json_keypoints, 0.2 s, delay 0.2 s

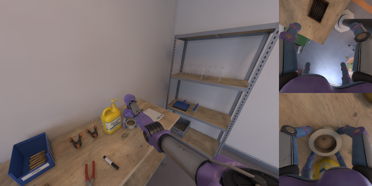R 777 -355 22, 0 0 -100, -32 95 0, 116, tips 0 -71 179, 64 0 179, 0 65 179, -65 0 179. L 328 364 397, 0 0 -100, 0 -100 0, 195, tips 0 110 179, 110 0 179, 0 -110 179, -110 0 179. Camera 99 -48 666, 79 -47 -39, -52 -86 0
{"right": {"points": [776.9, -354.9, 141.5, 798.4, -419.5, 21.5, 754.7, -290.4, 21.5], "thumb": [0.0, -70.9, 179.2], "index": [64.1, 0.5, 179.2], "middle": [-0.5, 65.0, 179.2], "ring": [-64.9, 0.1, 179.1]}, "left": {"points": [328.5, 363.7, 517.4, 328.4, 256.0, 397.4, 328.4, 471.4, 397.3], "thumb": [0.0, 109.8, 178.8], "index": [109.9, 0.0, 178.8], "middle": [0.0, -109.9, 178.8], "ring": [-109.9, 0.0, 178.8]}}

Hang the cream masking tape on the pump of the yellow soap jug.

{"right": {"points": [777.1, -354.4, 141.4, 794.7, -407.2, 21.3, 758.9, -301.6, 21.4], "thumb": [0.0, -57.5, 178.0], "index": [50.2, 0.2, 176.6], "middle": [-0.3, 49.9, 176.7], "ring": [-51.4, -0.3, 176.7]}, "left": {"points": [328.6, 363.7, 517.3, 328.5, 256.0, 397.4, 328.5, 471.4, 397.3]}}
